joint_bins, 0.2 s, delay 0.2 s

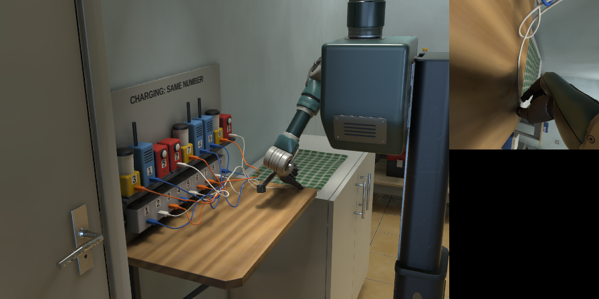R joints 74 59 -132 104 -148 93 -81, 339 -451 13, -48 -56 -68, 75 -66 1, 3, tips 14 34 125, 15 61 127, 6 43 74, -10 40 66, -21 39 60. Torso joints 823. Base. Camera -146 1043 625, 43 -85 -29, -90 -44 -3

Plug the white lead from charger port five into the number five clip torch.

128 128 128 128 128 128 128 0 128 132 125 129 123 125 128 128 127 128 128 127 129 128 127 128 128 128 128
